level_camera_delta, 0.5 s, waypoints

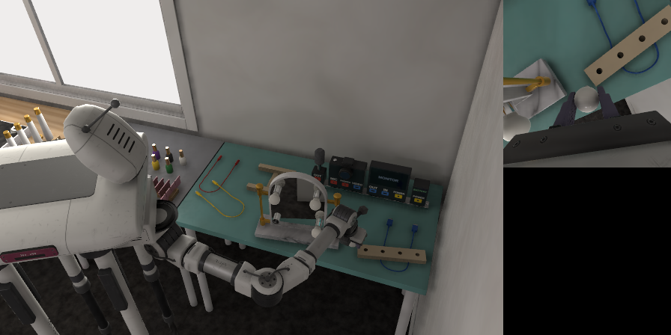R 268 1330 1080, 23 94 27, 82 -3 -58, 38. Base. Camera 1415, -5 66 75, 100 8 0

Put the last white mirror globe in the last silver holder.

R385514491501404421496 B500500500
